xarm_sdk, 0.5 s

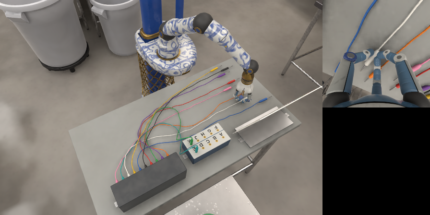R 580 200 893, 10 0 -100, -99 -11 -10, 6, tips 0 -14 146, 6 7 143, -6 7 142. Base. Camera 1080 -560 2007, -51 24 -83, 47 88 -4
arm.set_servo_cartesian([580.2, 200.0, 892.9, -174.5, -0.6, -83.9])
arm.set_gripper_position(35)
arm.move_thumb(0.0, -14.5, 146.1)
arm.move_index(5.9, 7.0, 143.2)
arm.move_middle(-5.9, 6.8, 142.4)
base.move(0.0, 0.0, 0.0)

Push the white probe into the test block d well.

arm.set_servo_cartesian([596.6, 152.3, 966.7, -171.6, -16.3, -78.5])
arm.set_gripper_position(47)
arm.move_thumb(0.0, 8.8, 132.9)
arm.move_index(-9.4, -12.1, 129.2)
arm.move_middle(5.8, -9.4, 131.6)
